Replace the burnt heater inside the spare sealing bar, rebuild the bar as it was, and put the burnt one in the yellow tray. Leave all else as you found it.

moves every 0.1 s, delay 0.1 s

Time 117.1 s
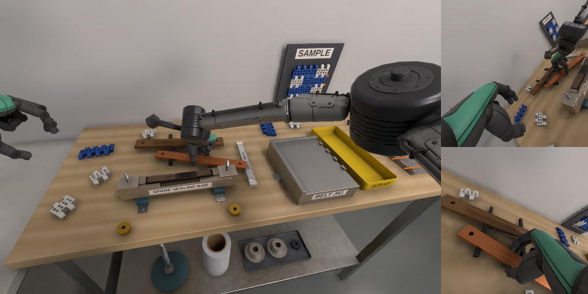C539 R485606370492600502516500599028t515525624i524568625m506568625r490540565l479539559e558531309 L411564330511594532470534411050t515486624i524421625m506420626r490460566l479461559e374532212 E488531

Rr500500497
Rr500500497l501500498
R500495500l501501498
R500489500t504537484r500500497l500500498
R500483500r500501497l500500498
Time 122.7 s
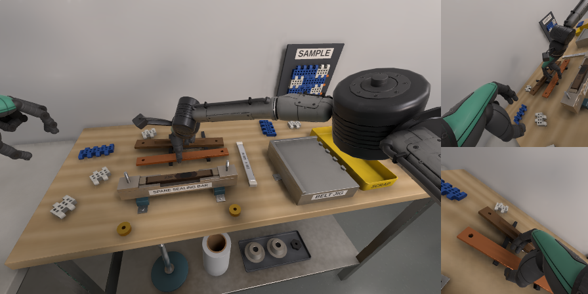C539 R471603372492600498480500598042t515518624i523575625m506575625r490542558l478541552e553532309 L411564330511594532470534411050t515486624i524421625m506420626r490460566l479461559e374532212 E488531

R505465477501500496500t500501500i500499500r500498504e511475497
R506470467501500495500l500499504e512471495
R508478460501501495500l500500502
R508486457500501496500r500500502
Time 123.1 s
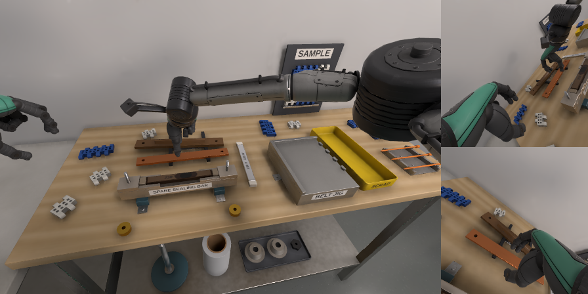C539 R473590363496600500480499598043t515518624i523575625m507576625r490540563l478539558e558522308 L411564330511594532470534411050t515486624i524421625m506420626r490460566l479461559e374532212 E488531

R508497460500500497500
R508506464
R506510472499500499500r500501501e505498499
R504508480e502497499
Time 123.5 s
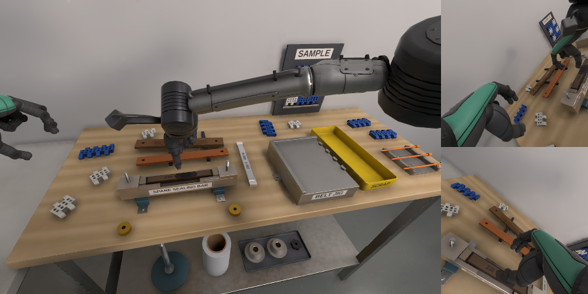C539 R477587347500600501481499598042t515518624i523575625m507576625r490540565l478539559e563518307 L411564330511594532470534411050t515486624i524421625m506420626r490460566l479461559e374532213 E488531

R502505489
hold
hold
hold
